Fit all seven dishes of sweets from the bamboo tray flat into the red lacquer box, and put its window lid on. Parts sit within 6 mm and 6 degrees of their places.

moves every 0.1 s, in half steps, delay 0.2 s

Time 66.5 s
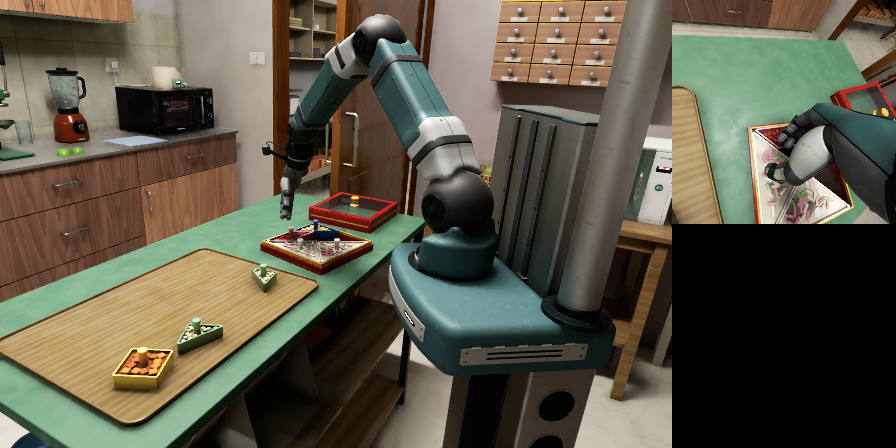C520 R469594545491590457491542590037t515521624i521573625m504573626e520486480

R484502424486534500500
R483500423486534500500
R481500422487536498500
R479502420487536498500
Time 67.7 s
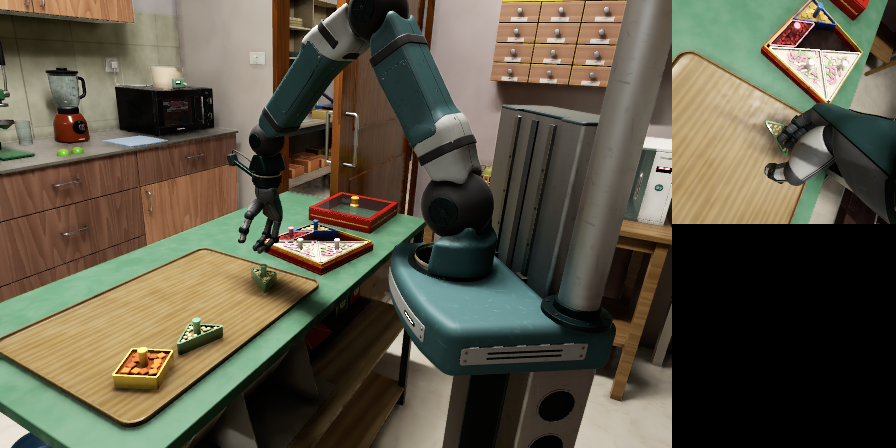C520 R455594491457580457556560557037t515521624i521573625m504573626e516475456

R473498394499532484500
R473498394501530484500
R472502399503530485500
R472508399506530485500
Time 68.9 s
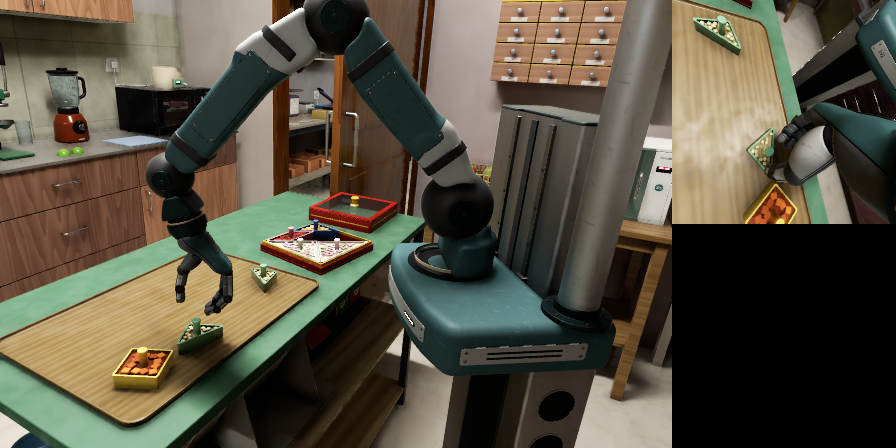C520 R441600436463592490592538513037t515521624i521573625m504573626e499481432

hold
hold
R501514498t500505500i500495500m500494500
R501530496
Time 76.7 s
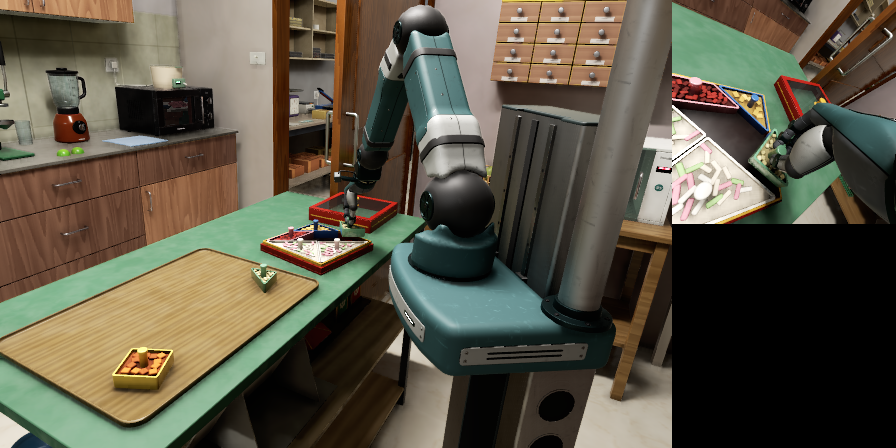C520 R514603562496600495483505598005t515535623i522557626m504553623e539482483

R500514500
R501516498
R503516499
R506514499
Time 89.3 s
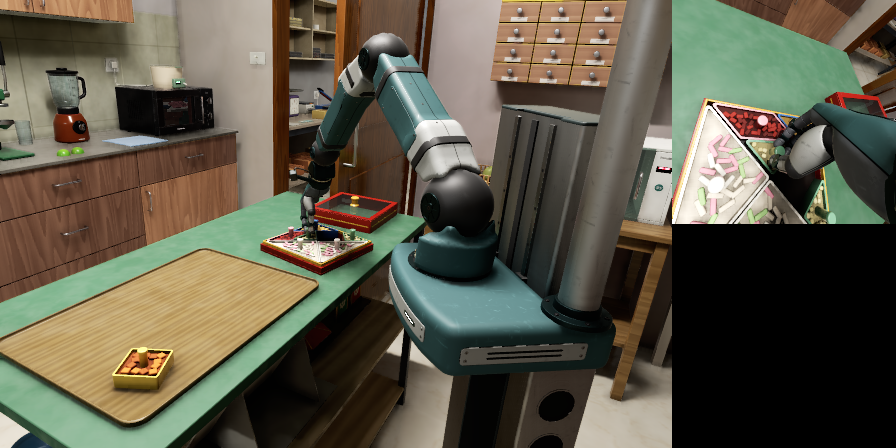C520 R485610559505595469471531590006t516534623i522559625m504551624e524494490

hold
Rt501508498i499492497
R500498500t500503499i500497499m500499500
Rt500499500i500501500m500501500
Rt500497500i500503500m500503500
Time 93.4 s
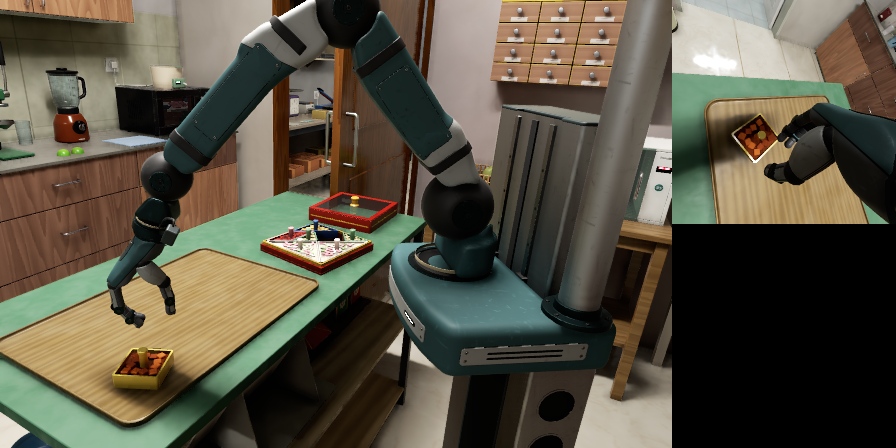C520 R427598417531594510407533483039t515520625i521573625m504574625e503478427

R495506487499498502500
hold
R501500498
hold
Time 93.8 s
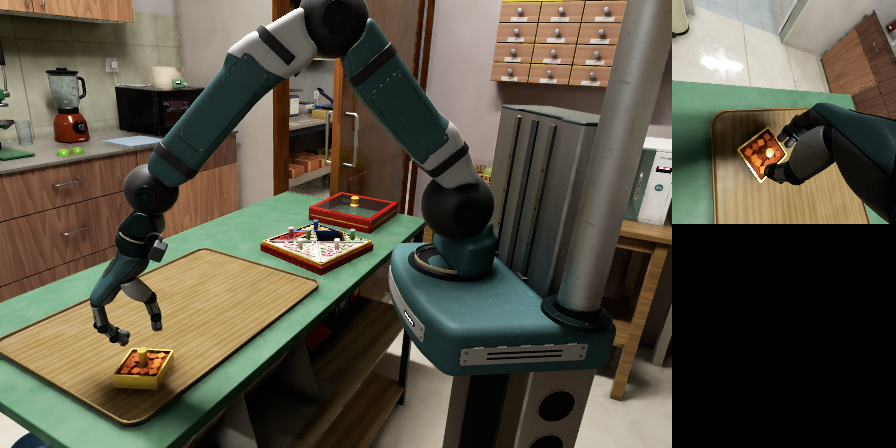C520 R425601411531595511408532478039t515520625i521573625m504574625e499482424

R499508502t500507500i500495500m500495500
R498520506500502500500
R498534506t500507500i500495500m500494500
R501542503t500506500i500495500m500494500
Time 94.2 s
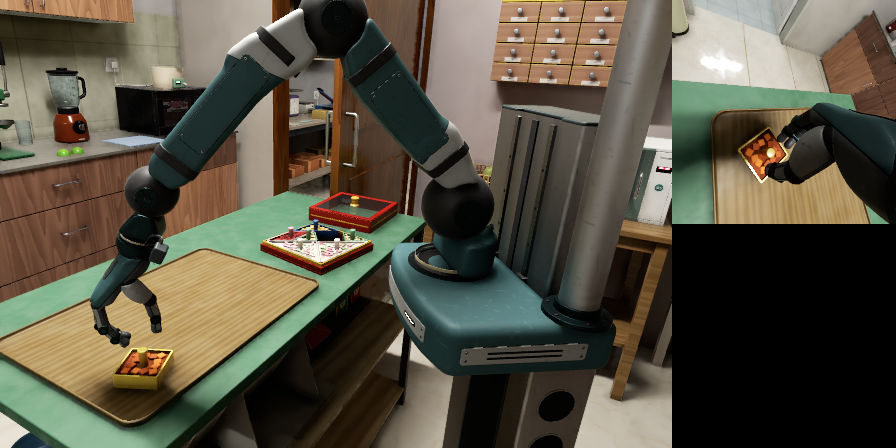C520 R425602411531595511408532479033t515523625i521571625m504571626e498482424

R502540501t500505500i500495500m500494500
R503530499t500505500i500495500m500494500
R502518501t500505500i500495500m500494500
R502510501t500505500i500495500m500494500
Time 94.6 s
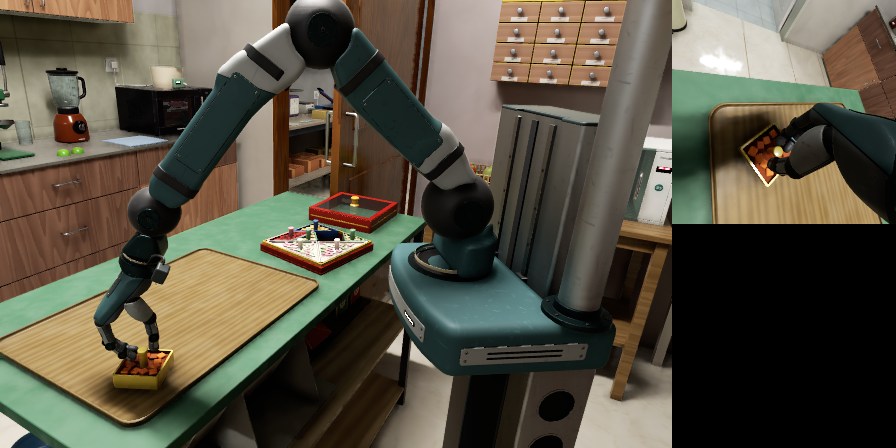C520 R425610412531595511408533479019t515530625i521564625m504564626e494486423

R500506500t500505500m500495500
Rt500505498i500498499m500499499
Rt501510496i500496498m500499498
Rt501514495i500493497m500498498
hold
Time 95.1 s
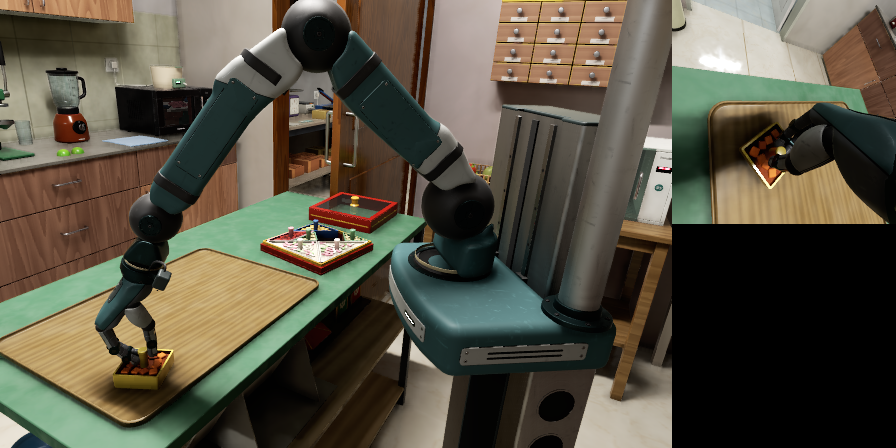C520 R425612412530595511408532479010t515533625i521560625m504557625e493487423

Ri499493498
hold
R500498500t502512496
R500492500
R499480502t502510497i500494498
R500466500t501507498m500501500
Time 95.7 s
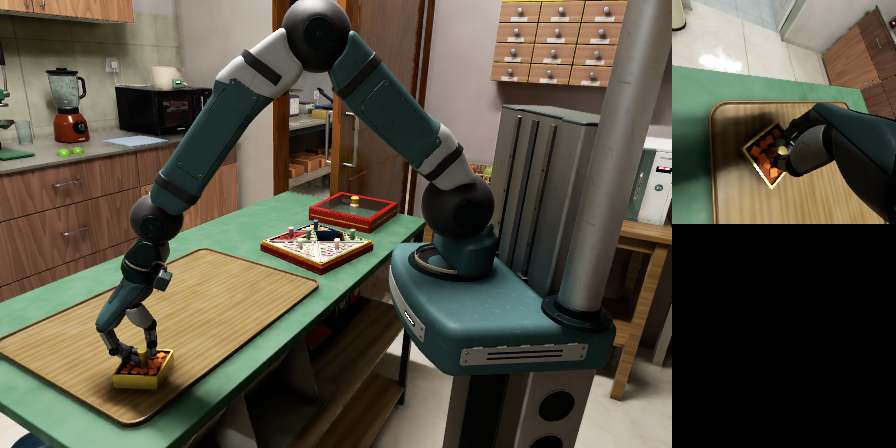C520 R425612412530595511408532479007t515535624i521560625m504555624e493487423

R502452501499500504500t501505499
R502438501498500513500m500499500
R503438502498500518500t501506498i499492498m500499500
R504450501497500515500t502508498i499491498
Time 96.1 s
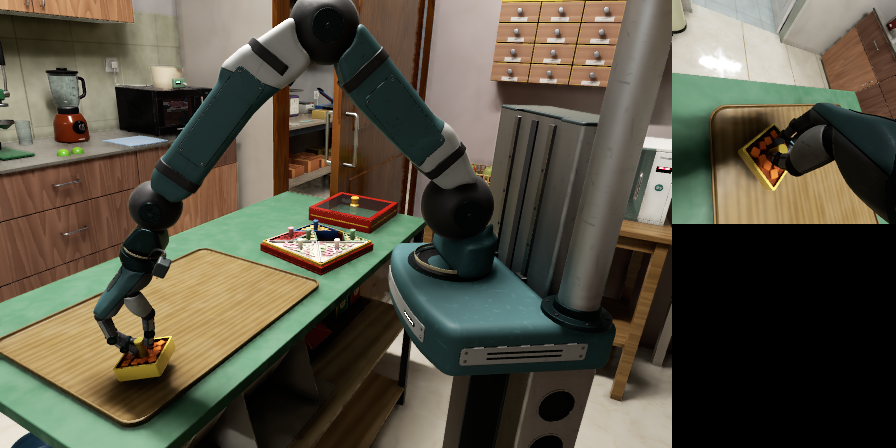C520 R425605412529595511407531479006t515537623i522561625m504556624e497483424

R501468498498500511500t502509497i499490497m500499500
R500486500499500504500
Rt502510497i499489496m500497499
hold
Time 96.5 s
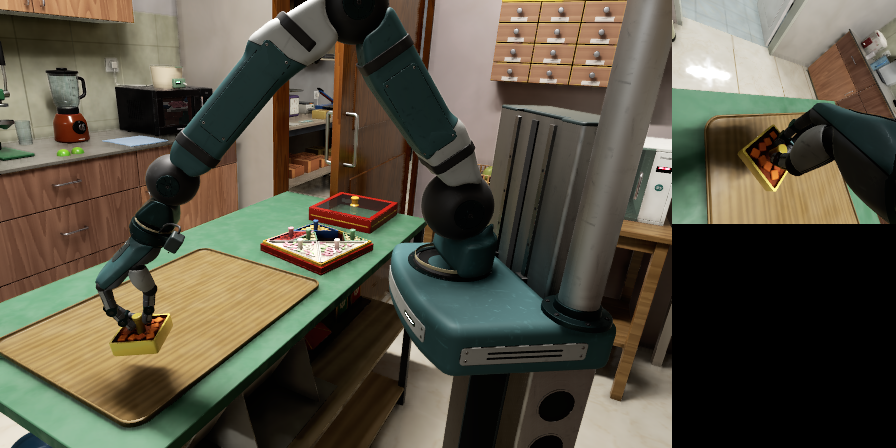C520 R425595412518598509404520479005t515538624i521560626m504556624e506477425

hold
Ri499492498
Rt503510497m501499500
hold
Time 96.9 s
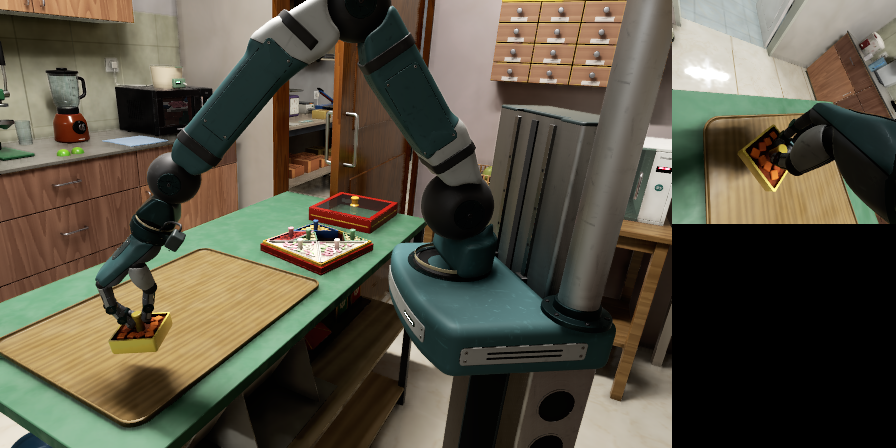C520 R425594412518598509404520479004t515538624i521560625m504555624e506476425

Ri500490496
Rt501509497
Ri500492497
hold
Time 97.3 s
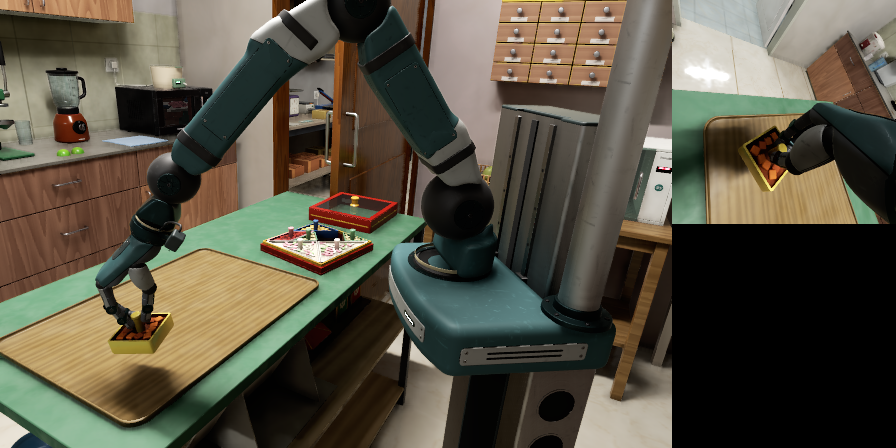C520 R425594412518598509404520479004t516538624i521561626m505555624e506476425

hold
hold
R511498522500506500500
R523498547499512502500
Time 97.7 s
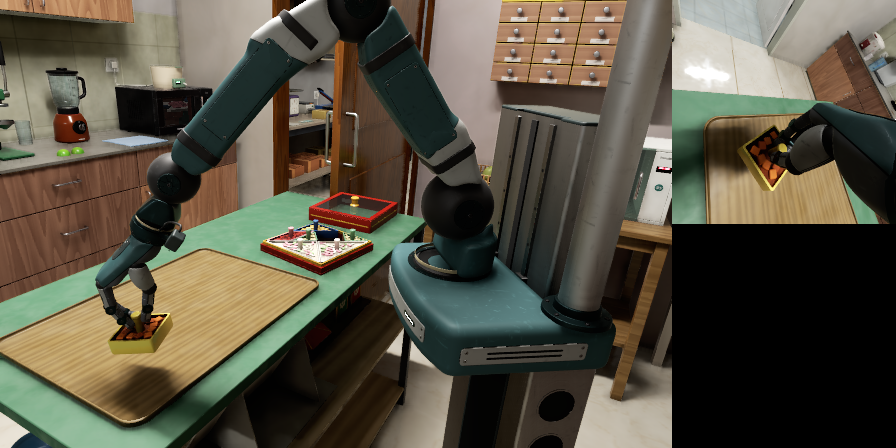C520 R425594412518598509404520479004t516538624i522561626m505555624e506476425

R537498574499516502500
R546498589501520503500
R547500598501524503500
R548500600501526503500
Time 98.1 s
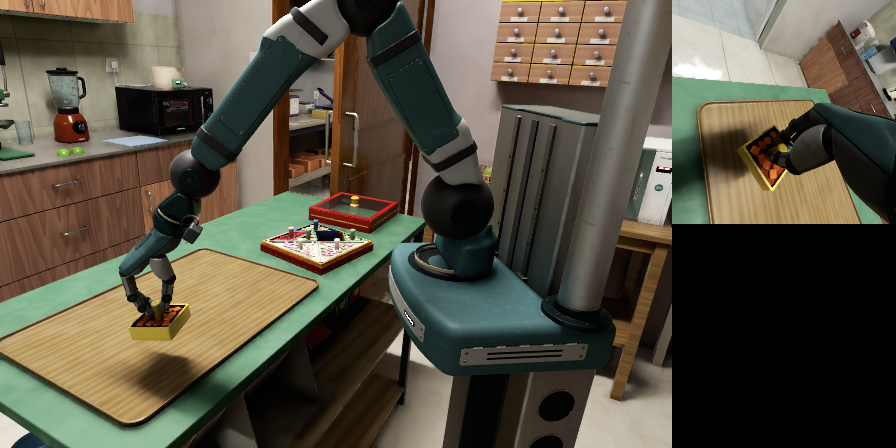C520 R431594423518598507402519488004t516538624i522561626m505555624e509474428

R549500602501526503500
R549498602501526503500
R550498604502528501500
R550500604502528501500
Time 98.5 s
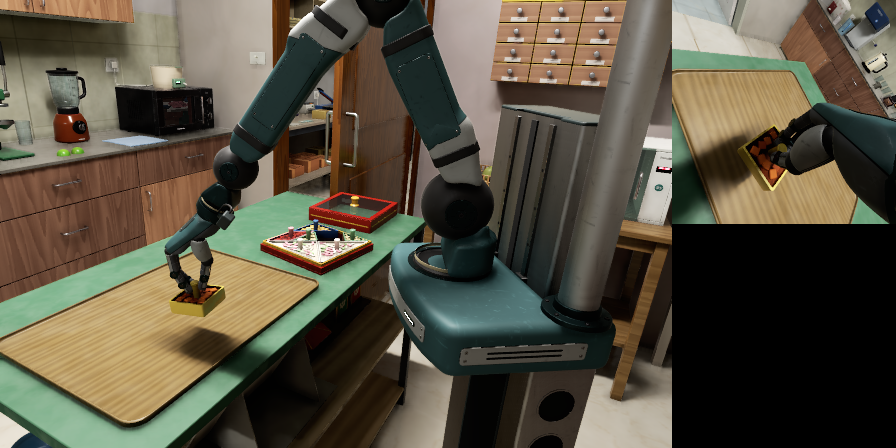C520 R441595444516599503402516507004t516538624i522561626m505555624e517471435

R550500604502530501500
R551500605502530501500
R553500607502530501500
R553500607503530502500
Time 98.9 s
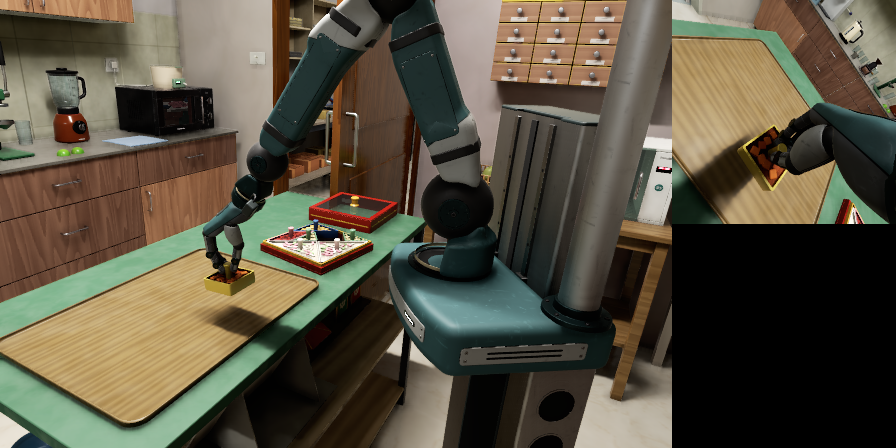C520 R452595464515599500405515528004t516538624i522561626m505555624e522469441

R551500605503530502500
R551500605502530501500
R553498607502530501500
R553498607503530502500
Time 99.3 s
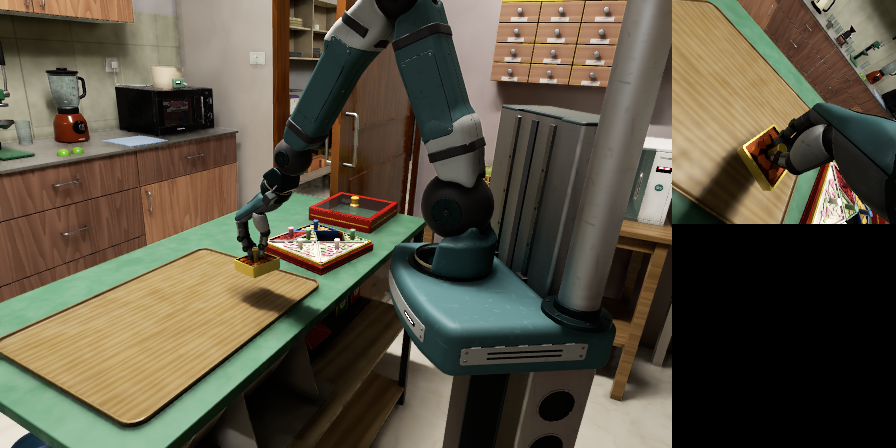C520 R462595485513599497414513549004t516538624i522561626m505555624e526468447

R554500605503530502500
R554500605503528502500
R554500605503526502500
R555500603503526502500
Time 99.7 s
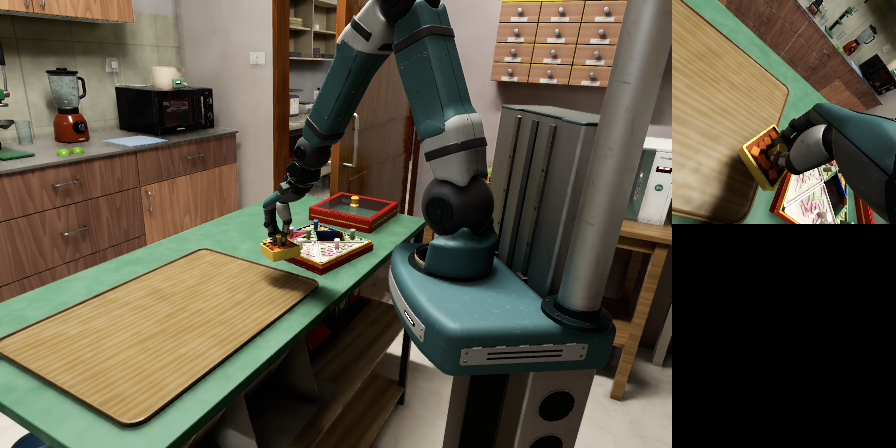C520 R473595507510599495427511567004t516538624i522561626m505555624e528469453

R554500605503526502500
R554500605503524502500
R554498602504522501500
R555498600503522499500
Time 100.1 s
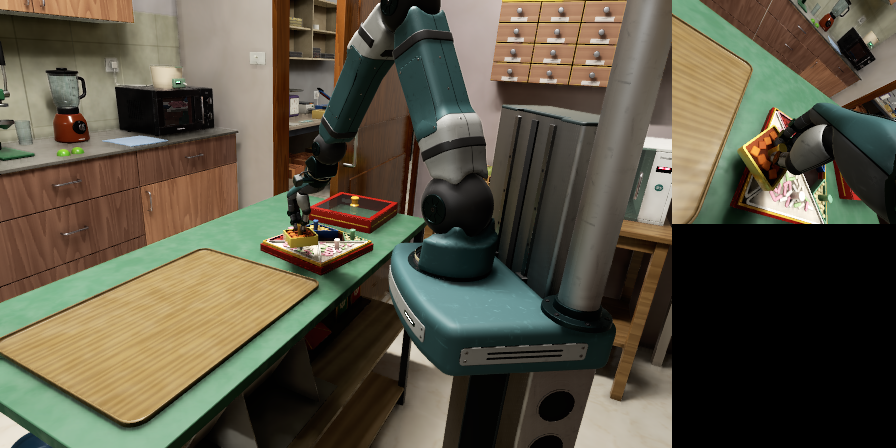C520 R483595528508600495441509580004t516538624i522561626m505555624e530472462

R555500600502520501500
R553500599504518501500
R547506588504516501500
R538512572503514502500
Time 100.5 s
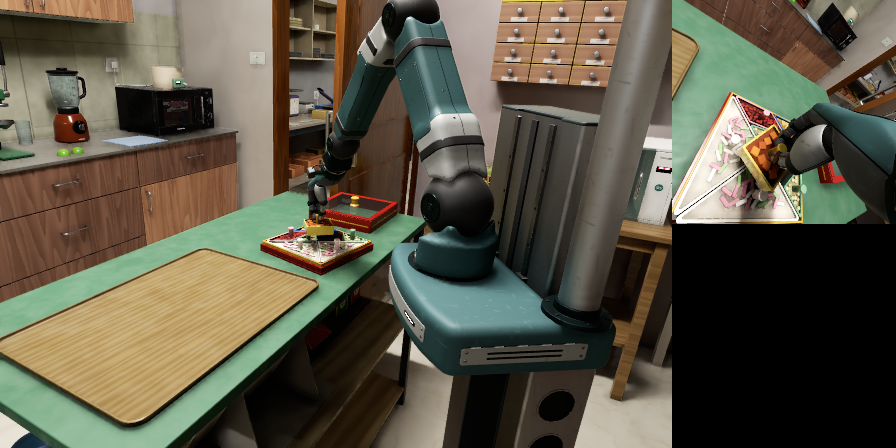C520 R494595549506600495454507589004t516538624i522561626m505555624e532476472

R526522547
R514530522
R507528507
R503518502502500501500
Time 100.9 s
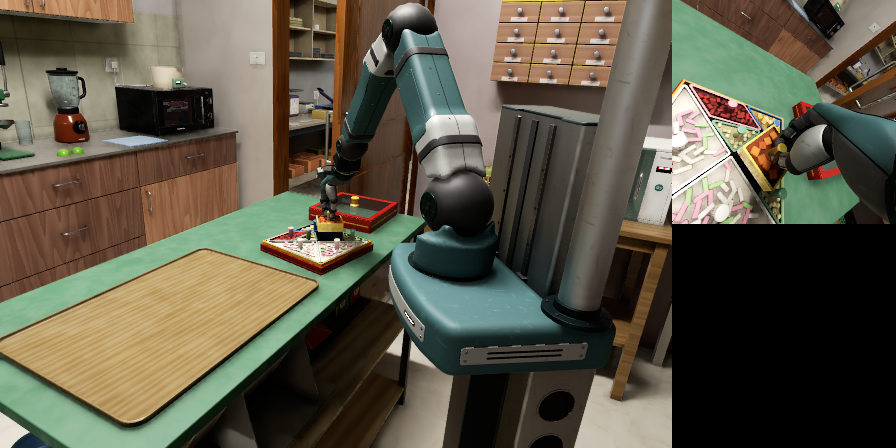C520 R501599562505600496461506592004t516538624i522561626m505555624e534481480

R502508501
R500502500500500500500
hold
hold
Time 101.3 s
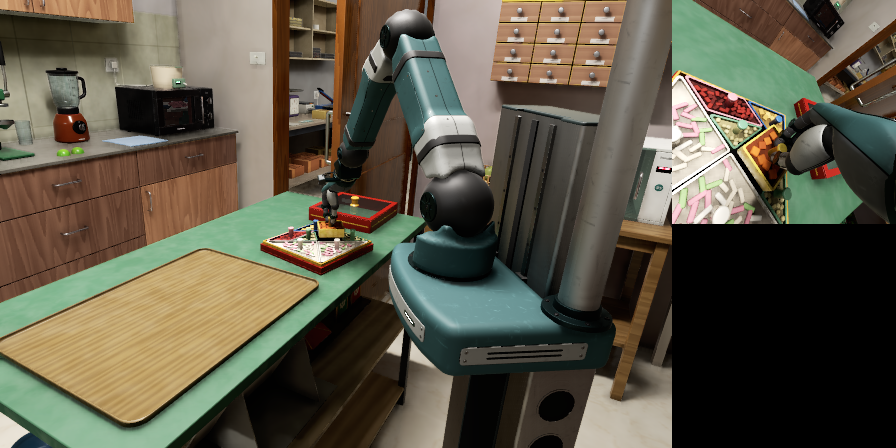C520 R501603563505600497462505592004t516538624i522561626m505555624e533484483

R500500500502502501500
R501502498503502502500
R501506498503502502500
R500510500503502502500
R501514498
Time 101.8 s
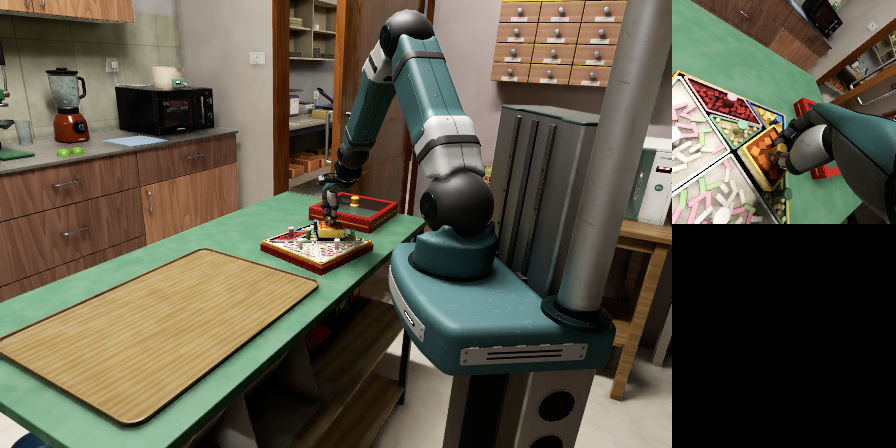C520 R501603563504600498462504593004t516538624i522561626m505555624e533484483

R500514500
R500514500
R500514500
R500516500
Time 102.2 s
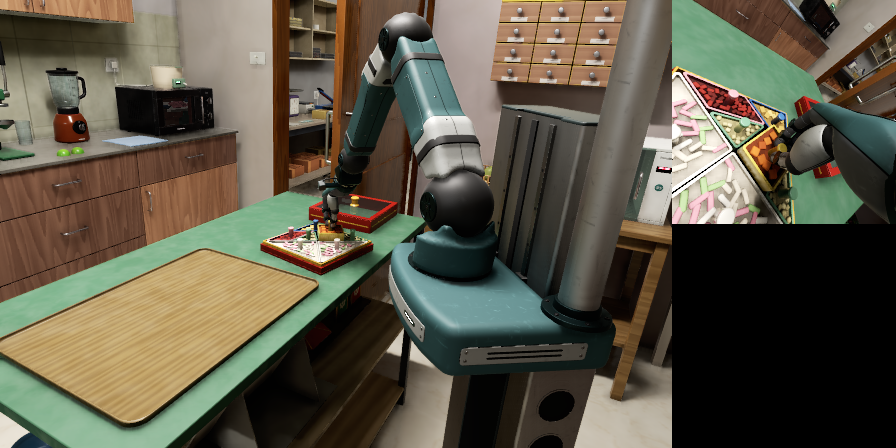C520 R501606563503600499463502593004t516538624i522561626m505555624e533485485

R498514499
R498512499
R501508498
R500504500
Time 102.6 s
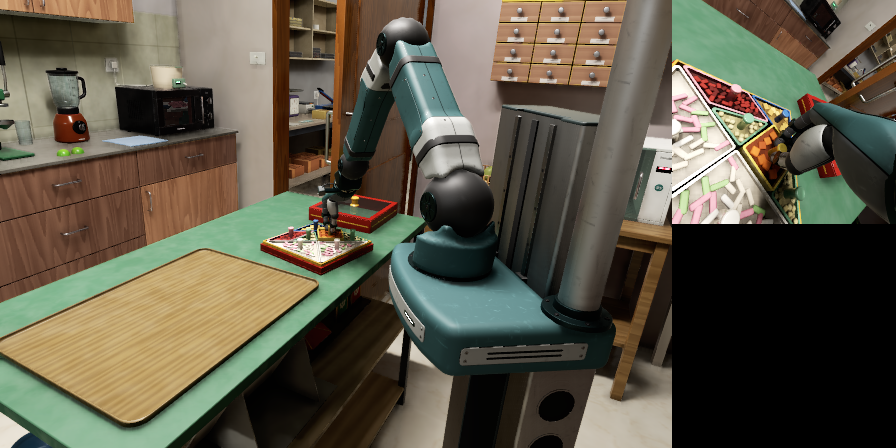C520 R501610563503600499463502593004t516538624i522561626m505555624e532487487

hold
hold
hold
Rt501505499i500496499m500499500
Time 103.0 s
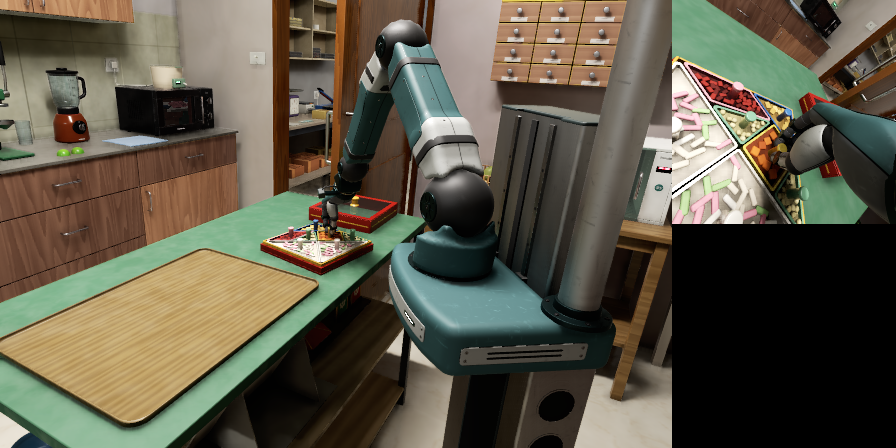C520 R501611563503600499463502593004t516538624i522561626m505555624e532488487

Rt501500500i500499500m500499500
Rt500498500i500502500m500502500
Rt500496500i500504500m500505500
Rt499490500i500509499m500512500
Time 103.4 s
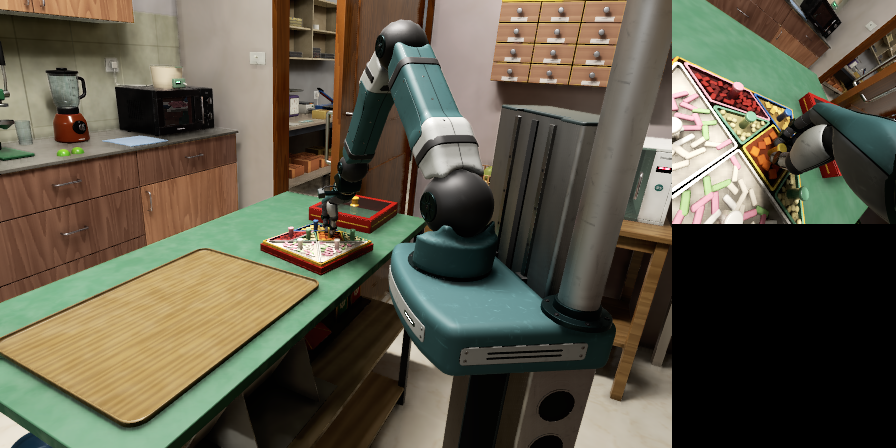C520 R501611563503600499463502593005t516538624i522562626m505555625e532488487

R501498498t499490500i499507499
Ri499502499
R500496500t500492500i499503500m500507500
R500482500t500482500i500515500m500517500
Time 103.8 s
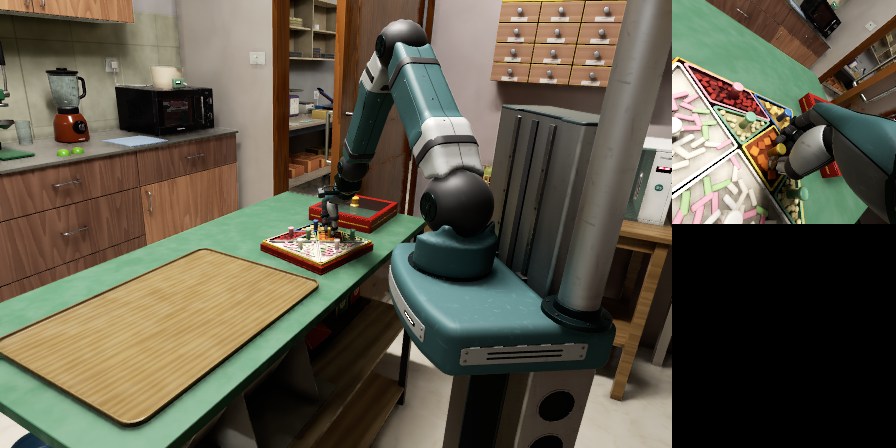C520 R501611563503600499463502593023t516529624i522569625m505565625e532488487

R501466503t500483500i500516500m500517500
R504452512501498498500t500488500i500511500m500512500
R508444527502496497500
R513446548505496493500
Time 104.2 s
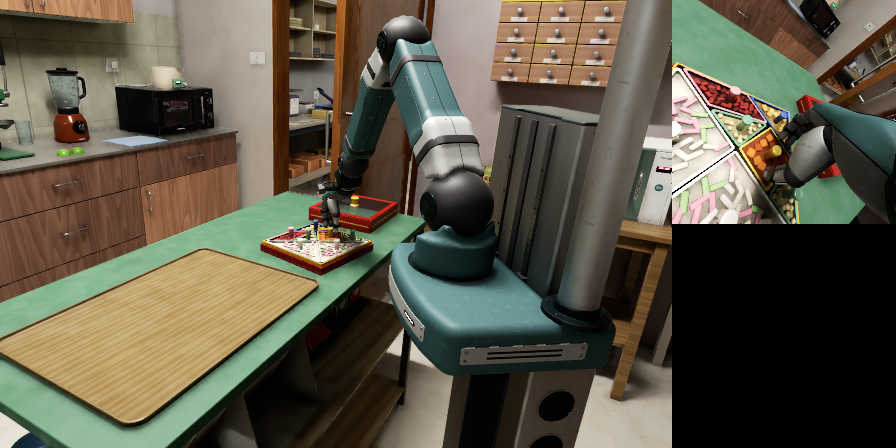C520 R501607563503600499463502593053t515513624i521581625m504581625e532485485

R519454568504494491500
R523468583505492489500
R526480593505492489500
R530488598505492489500
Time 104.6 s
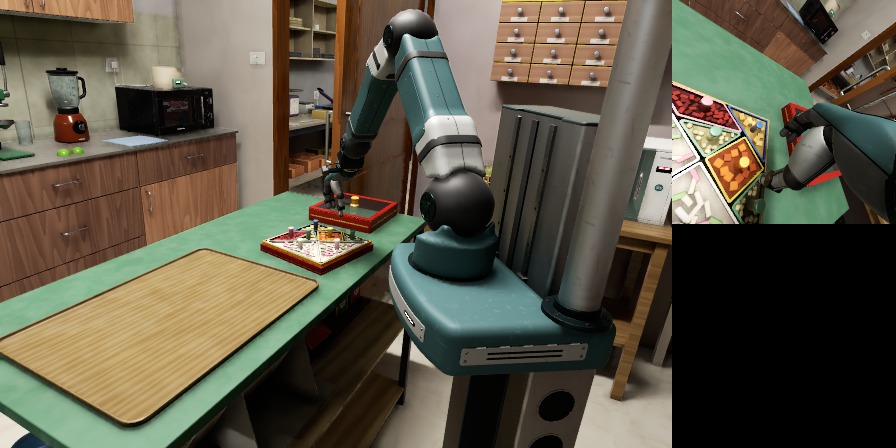C520 R504596573508600502460502592062t515508624i521585625m504585625e535484484

R529492600508492488500
R530494598508490488500
R528494597506490487500
R527498599506490487500
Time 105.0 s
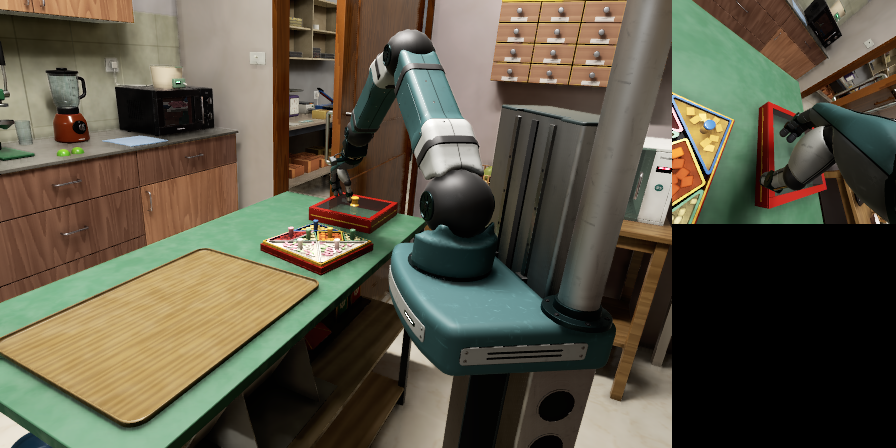C520 R510593594516599506454502589062t515508624i521585625m504586625e536493494

R527506596506490487500
R527514589508490488500
R522518573507492490500
R514516553505494493500
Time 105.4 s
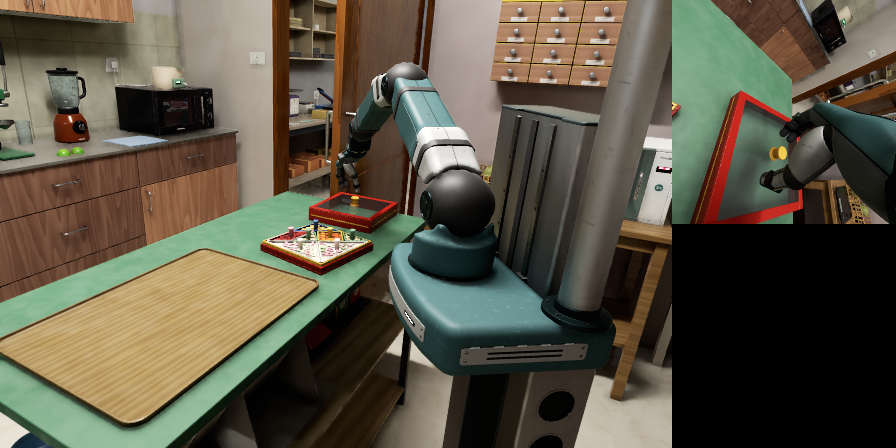C520 R516592615525596511448504585062t515508624i521585625m504586625e537509505

R510512536503496495500
hold
R502500504
R500498500
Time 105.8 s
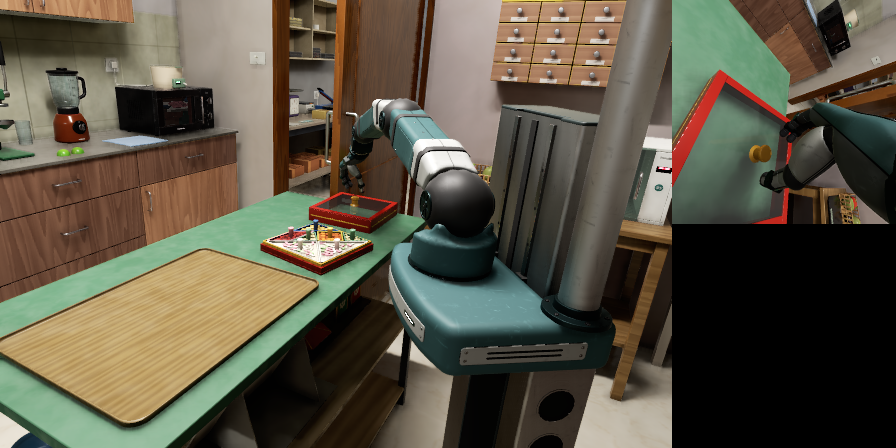C520 R520596627529594515444505583062t515508624i521585625m504586625e538527512

hold
R499504502502500501500t500510500i500491500m500492500
R502516504505502503500t500514500i500488500m500488500
R503528502507504505500t500513500i500488500m500488500
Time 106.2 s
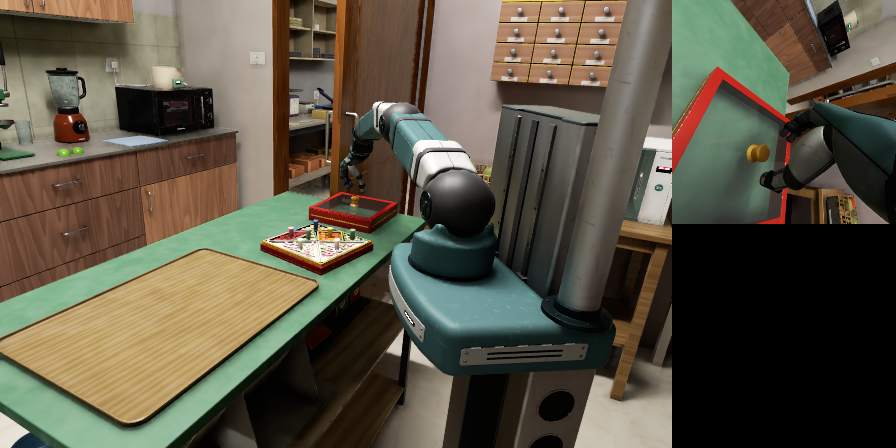C520 R520596628530594515444504582062t515508624i521585625m504586625e538527512

R503538502t500510500i500488500m500488500
R500540500t500509500i500488500m500489500
R500534500t500509500i500488500m500489500
R500524500t500510500i500501500m500495500
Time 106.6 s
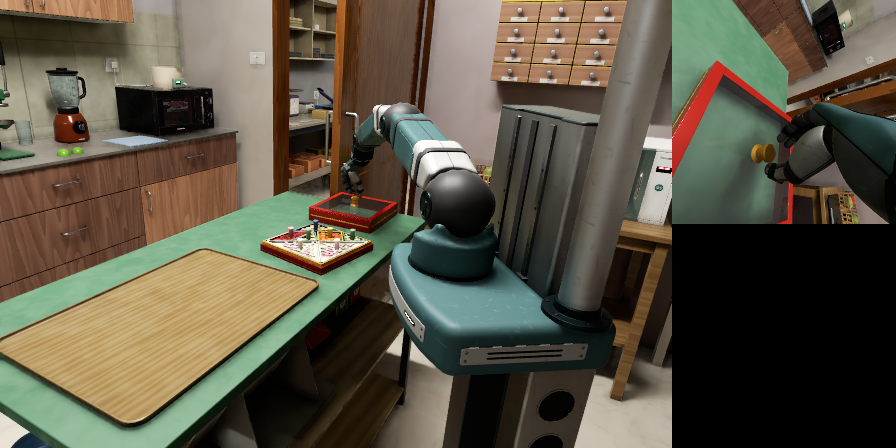C520 R520602629528594518445500584033t515523624i521571625m504571625e538528513

R500514500t500498500i500502499
R500506500t500504498i499495498m500498499
Rt501509496i499488497m500496498
Rt502517494i499485496m500495497
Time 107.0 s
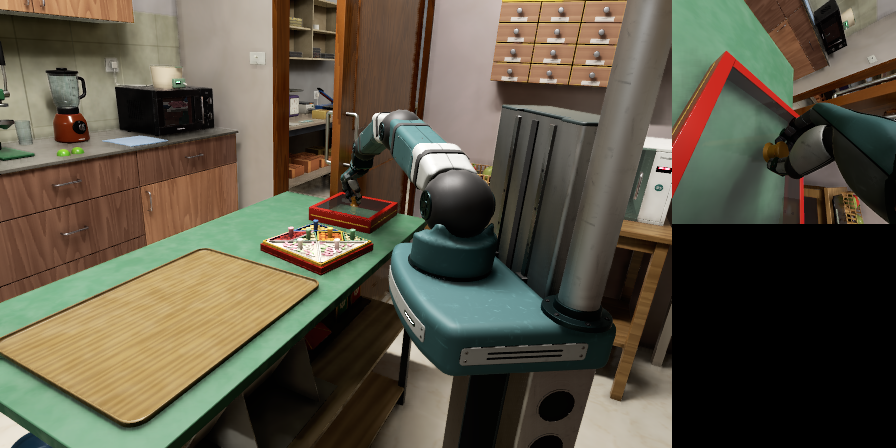C520 R520607629528594518445500584021t515529625i521566626m504564626e538532513

Rt501512497i500490498m500497499
Rt501510498i500492498m500499500
hold
Rt500510497
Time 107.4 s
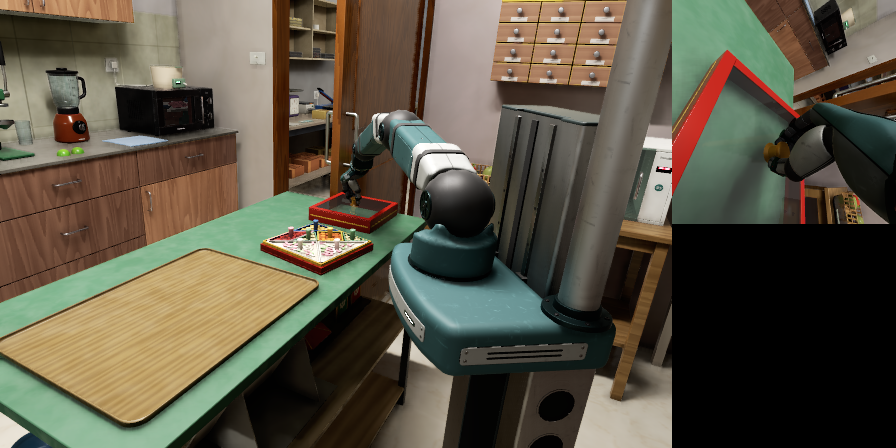C520 R520608629528594518445500584016t516530623i521562625m504561624e538532513

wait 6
R503496499498508506500
R504496501498516513500
R504496501498522518500
R503496502496524519500
